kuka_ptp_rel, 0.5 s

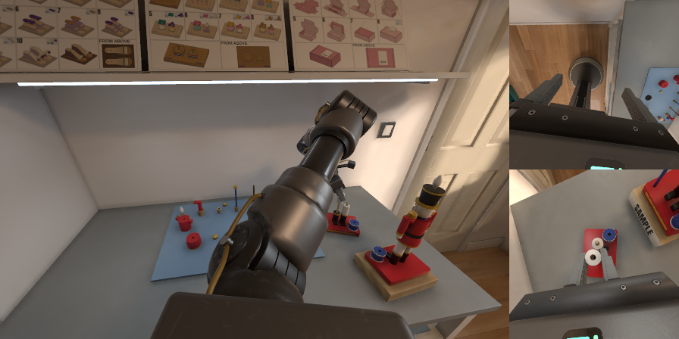R joints 51 131 -112 78 -61 8 33, -241 -783 162, -52 -6 -85, -11 99 0, 24. L joints 160 -12 -138 77 -27 80 -163, 456 -24 504, 0 0 -100, 0 -100 0, 110. Torso joints 711. Base. Head -85 28. Camera 58 -92 636, 8 -88 -47, -100 -9 0

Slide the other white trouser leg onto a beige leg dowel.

R: PTP_REL {A1 4.44, A2 -2.81, A3 -5.25, A4 -1.00, A5 1.99, A6 -2.57, A7 1.87}
R: GRIP(0.0)
